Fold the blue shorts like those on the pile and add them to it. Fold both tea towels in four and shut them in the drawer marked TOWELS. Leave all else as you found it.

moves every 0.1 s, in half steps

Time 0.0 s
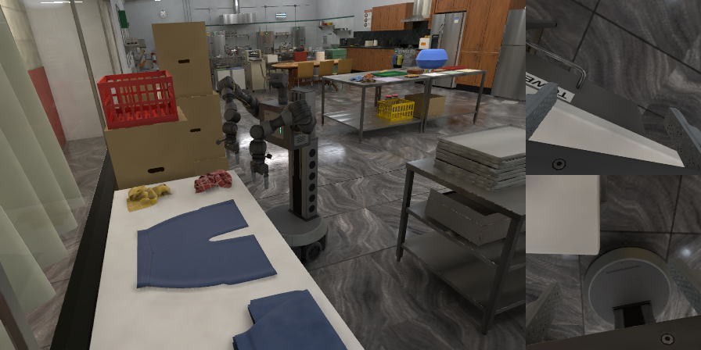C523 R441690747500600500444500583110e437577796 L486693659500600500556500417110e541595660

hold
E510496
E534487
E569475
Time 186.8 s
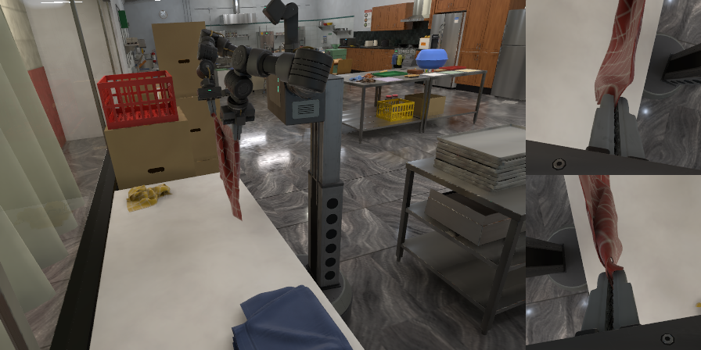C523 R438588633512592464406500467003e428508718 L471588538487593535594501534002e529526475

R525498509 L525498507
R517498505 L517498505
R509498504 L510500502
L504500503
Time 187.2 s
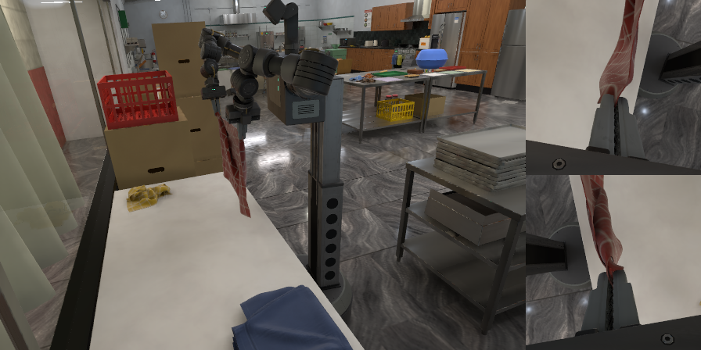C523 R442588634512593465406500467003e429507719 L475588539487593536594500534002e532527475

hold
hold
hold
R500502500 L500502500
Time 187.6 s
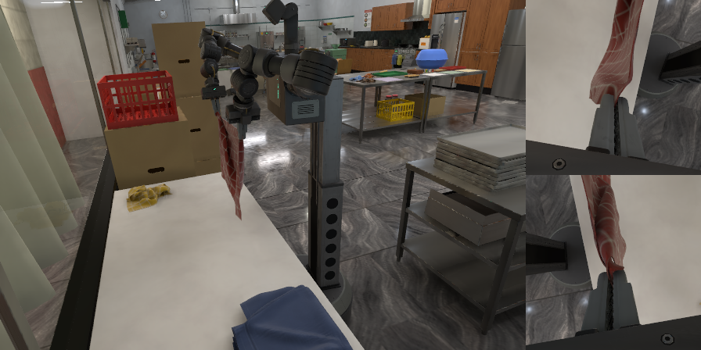C523 R442588634512593465406500466003e429507719 L475588540487593536594500534002e531527475

R500510500e500506500 L500508500e498504502
R500522500e502520500 L500522500e498518502
R500538500e502536500 L500536500e498534502
R500550500e498548500 L500550500e498548500
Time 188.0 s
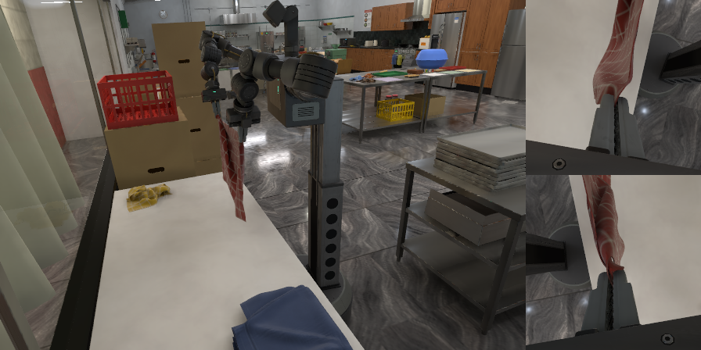C523 R442592634512593465406500466003e429511719 L475592540487593536594500534002e531531475

R500554500e496550499 L500554500e496548499
R500546500e498546500 L500548500e498544500
R500542500e500544500 L502544500e498540502
R502538500e502540500 L502538500e498538502
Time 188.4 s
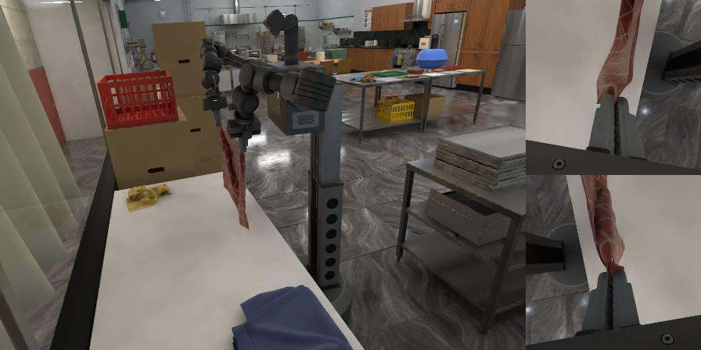C523 R442602634512593465406500466003e428520719 L475602540487593536594500534002e531540475

R502542500e500542500 L502540500e498540502
R500540500e502540500 L500538500e498540502
R500540500e502542502 L500540500e498542502
R500542500e502542502 L500544500e498544502
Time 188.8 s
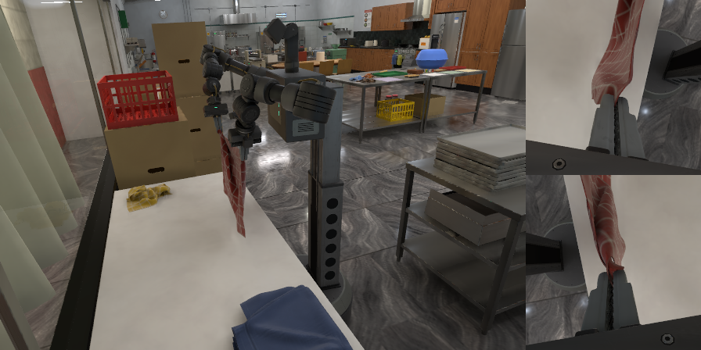C523 R442610634512593465406500466003e428528719 L475610540487593536594500534002e531548475

R500544500e500544502 L500546500e498544500
R500542502e500542500 L500542500e498542500
R500536500e502538502 L500536500e498538502
R500534500e504538503 L502534500e500538502
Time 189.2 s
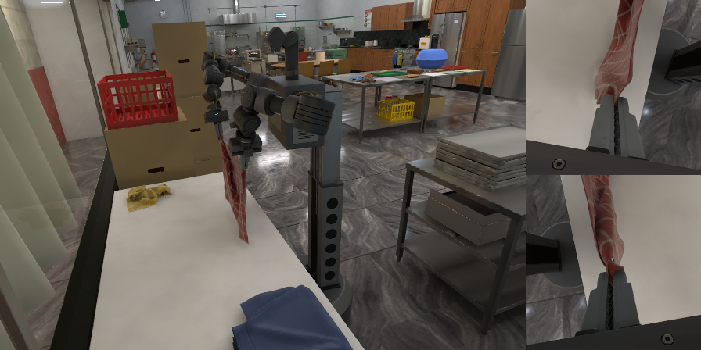C523 R442618634512593465406500466003e428536719 L475618540487593536594500534002e531556474

R500528500e505534503 L502528500e500536502
R500516500e505520503 Le500524500
L500504500500500500500
hold
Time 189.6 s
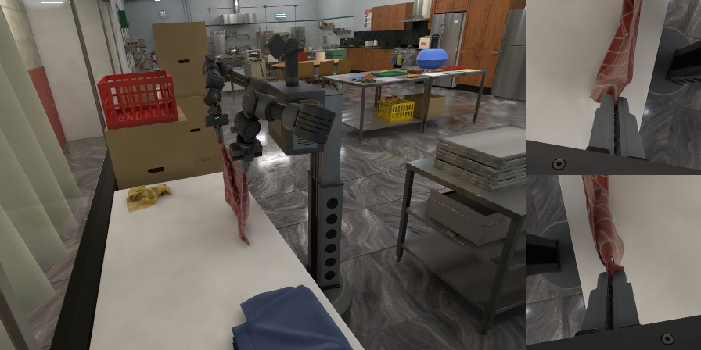C523 R442622634512593465406500466003e429540719 L475622539487593536594500534002e531561475

hold
hold
hold
E502501
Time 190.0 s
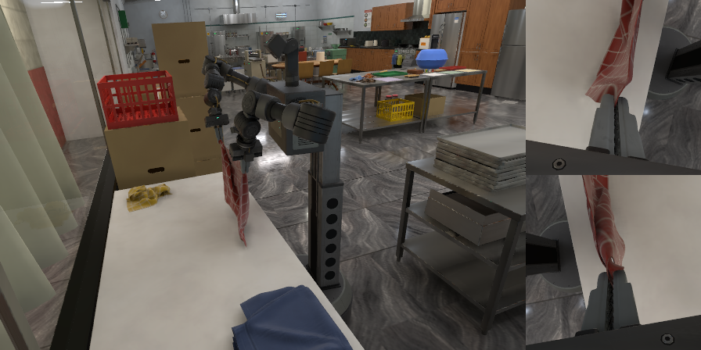C523 R442622634512593465406500466003e429540719 L475622540487593536594500534002e531561475

E512514
R502500502 E528535
E541553
E540552
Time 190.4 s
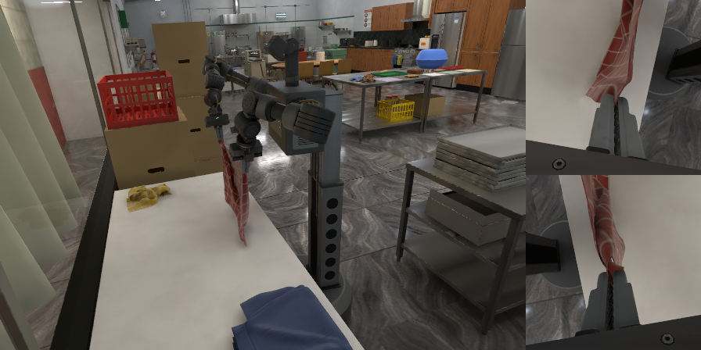C523 R442622634512593465406500466003e429540719 L475622540487593536594500534002e531561475

hold
hold
hold
hold
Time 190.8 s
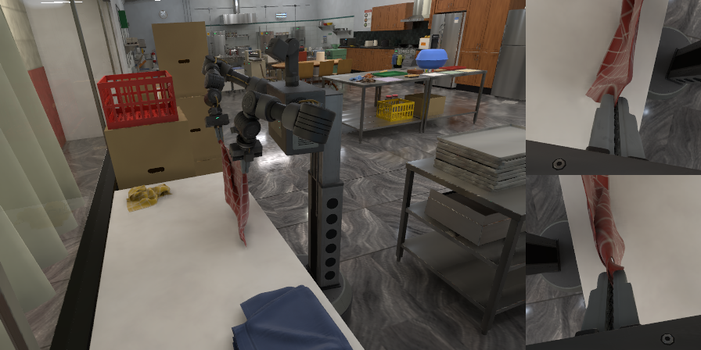C523 R442622634512593465406500466003e429540719 L475622540487593536594500534002e531561475

R500500500
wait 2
R496502500 L495502496
R488504502 L492502493
R482506502 L485506488498502499500
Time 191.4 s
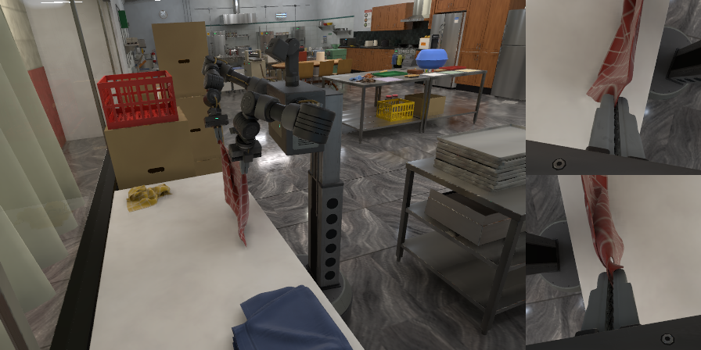C523 R440622634512593465406500466003e429541719 L474622539487593536594500534002e531561475

R477508499 L482508486
R472512495 L475512486
R466516493 L472516485
R459522488 L462522483
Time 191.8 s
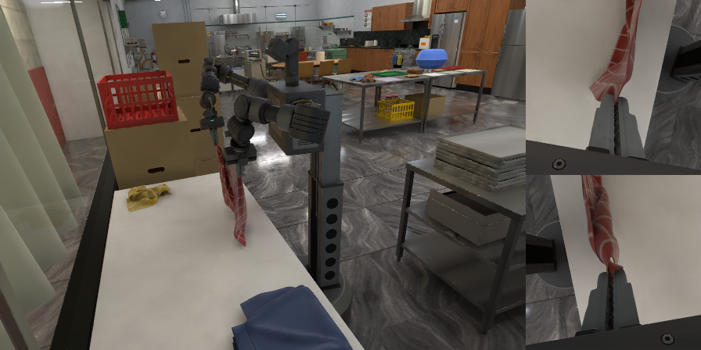C523 R435625633513593465406500466003e427543719 L469625536488593535594500533002e528561475

R453526484 L453526482
R448532479 L446532483
R443536480 L443534482
R443538480e485524473 L443538482e458496509
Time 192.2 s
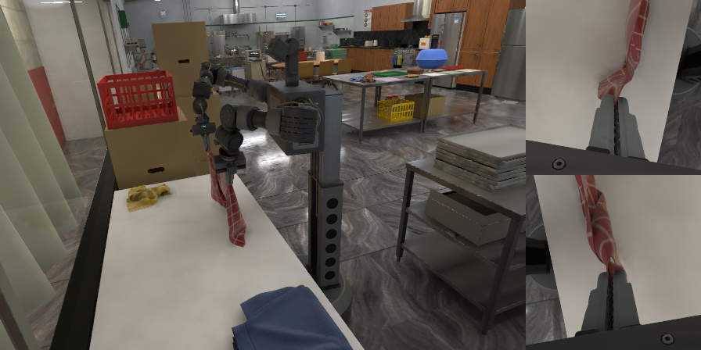C523 R424631630513593465406500466003e424548714 L459631532488593535594500533002e521561476

R445538481e487520473 L445538482
R448538479499502502500 L445538482
R447540481499502504500 L447538481499500504500
R445540481498500506500 L447540481498498506500
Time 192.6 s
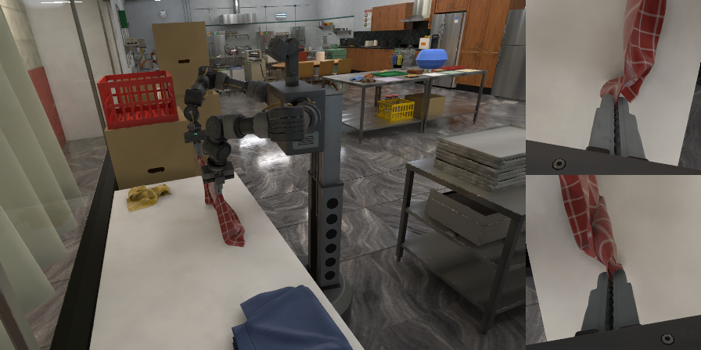C523 R414639626512593464406499467003e422553709 L448639529488593535594500533002e513561478

R445544482498500506500 L445544481498498506500
R445544481498500506500 L445544481498500506500
R445546481498500506500 L446546479498500506500
R447546481498500506500 L447546481498500506500
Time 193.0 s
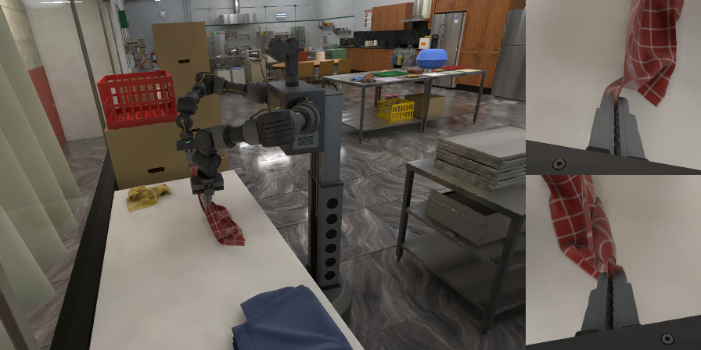C523 R403647622509593463406496466003e419560703 L438648525484593533594504533002e505564480

R447546481 L447546481500500506500
R447544481498500506500e494526461 L449546482
R449544482e495526464 L449544482498500506500
R451542483498500506500 L451544483
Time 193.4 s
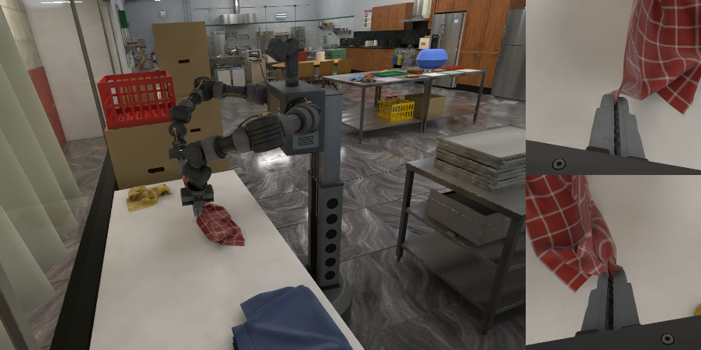C523 R393656618506592462406493467003e418566696 L427657521482593533594507533002e497568482

R451544483498502506500 L451542483498500506500
R450544485 L453542484498500506500
R453544484500500506500 L453542484498498506500e466518517
R453542484498500506500 L453544484498498506500
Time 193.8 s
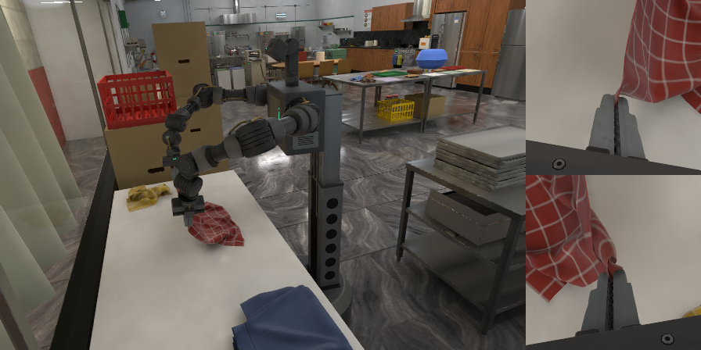C523 R384665615503592461406490467003e417573688 L418665518479592532594510533002e490573486

R455542484498500506500 L453542482498500506500
R459538488499500504500 L461538485
R466532489499500504500 L466532489499500504500
R474522490 L475524492
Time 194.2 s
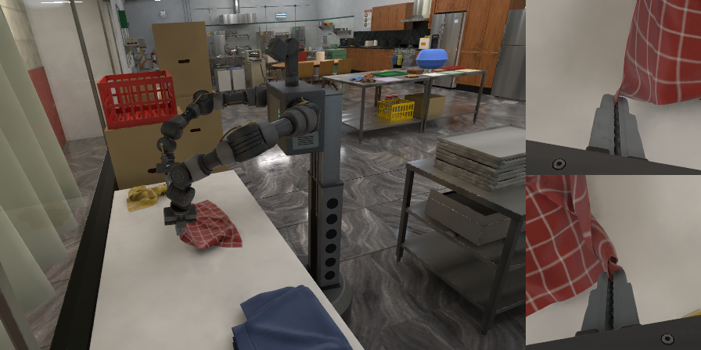C523 R376672612501592460407487467003e418581681 L410672515477592531594513533002e483577490

R483518493 L483516493
R491508496499500502500 L491506496499500502500
hold
R500500500499500502500
